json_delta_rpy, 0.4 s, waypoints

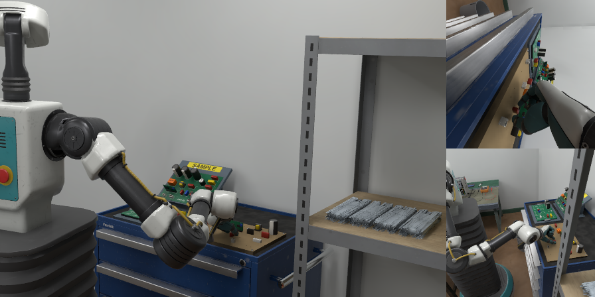R 495 -396 17, 70 -33 -64, 41 91 -3, 11, tips 15 29 124, 15 66 126, 6 43 74, -10 40 66, -21 39 60. Base. Camera -1122 -925 590, 93 32 -18, 33 -94 3

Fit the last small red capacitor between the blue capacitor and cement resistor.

{"arm": {"position": {"x": 0.7, "y": -0.1, "z": -4.4}, "grip": 0.12, "thumb": {"thumb_x": 0.1, "thumb_y": -0.1, "thumb_z": 0.4}, "index": {"index_x": -0.2, "index_y": 0.0, "index_z": 0.0}, "middle": {"middle_x": -0.1, "middle_y": 0.2, "middle_z": -0.5}, "ring": {"ring_x": -0.1, "ring_y": 0.1, "ring_z": -0.4}, "little": {"little_x": 0.4, "little_y": 0.2, "little_z": -0.1}}, "base": {"forward": 0.0, "left": 0.1, "turn_left": 0.0}}
